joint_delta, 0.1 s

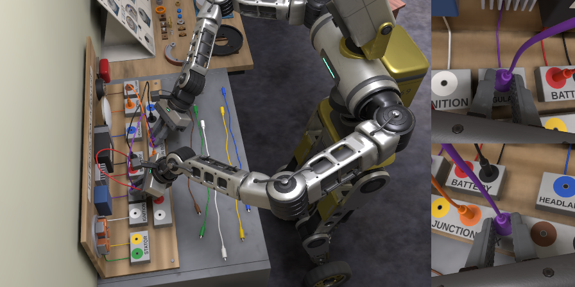R joints 87 34 -106 96 46 -47 64, 580 -90 57, 63 23 -74, 34 -94 0, 20. L joints 84 21 -100 69 61 -41 44, 662 68 58, 63 -23 -74, -35 -94 0, 19. Torso joints 464. Base. Camera 600 775 1174, -14 -58 -81, -97 25 -1

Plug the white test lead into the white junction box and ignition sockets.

R500501500502499499501505 L500499500501498499502506 B500500500
